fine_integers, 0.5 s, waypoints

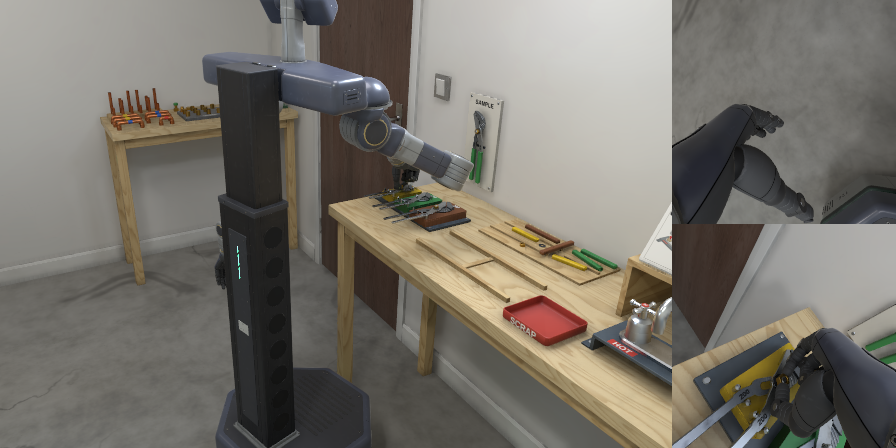R 518 24 894, 4 1 -100, 98 20 4, 3, tips 17 34 106, 18 59 108, 7 45 63, -10 42 56, -22 42 51. L 107 468 496, -9 -47 -88, -15 -87 48, 96, tips 15 12 123, 21 -106 124, 4 -106 125, -13 -107 122, -28 -104 102. Base. Camera -947 -1185 1612, 63 66 -41, 72 -69 0
51791,2447,89415,19741,24157,542,275,1738,3406,10565,1816,5874,10821,675,4488,6258,-1045,4203,5637,-2190,4173,5093,10736,46803,49562,26341,-2244,-702,9600,1506,1204,12307,2109,-10568,12423,399,-10621,12530,-1253,-10689,12155,-2813,-10438,10222,0,0,0

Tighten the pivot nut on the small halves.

51509,2440,89415,29308,10233,182,0,1767,4081,10256,1929,5089,10424,676,4498,6260,-1068,4223,5627,-2116,4097,5130,10728,46873,49534,26337,-2346,-697,9600,1505,1204,12307,2108,-10567,12423,399,-10621,12530,-1253,-10689,12155,-2813,-10437,10222,18,38,3
